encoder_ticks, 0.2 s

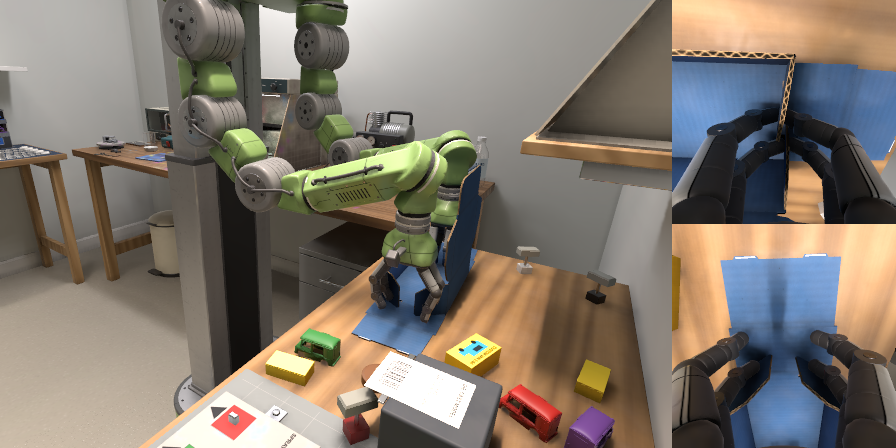R joints -7 2 35 73 126 140 -50, 512 -149 812, 0 0 -100, -100 -5 0, 65, tips 19 -45 147, 18 36 147, -18 36 147, -18 -37 147. L joints -12 -3 42 68 129 135 55, 501 108 807, 1 1 -100, -6 100 0, 0, tips 18 2 142, 18 -11 144, -18 -3 141, -18 10 144. Torso joints 696. Base. Camera 732 -762 1199, -49 80 -34, 85 53 3
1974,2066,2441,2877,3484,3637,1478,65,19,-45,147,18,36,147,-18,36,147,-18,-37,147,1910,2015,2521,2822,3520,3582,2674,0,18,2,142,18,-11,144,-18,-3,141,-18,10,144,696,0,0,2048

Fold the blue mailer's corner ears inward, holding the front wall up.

1968,2069,2441,2874,3482,3640,1481,47,19,-36,147,18,25,147,-18,31,147,-18,-28,147,1912,2019,2509,2816,3528,3572,2680,0,18,-9,135,18,1,140,-18,9,135,-18,-3,139,695,0,0,2048
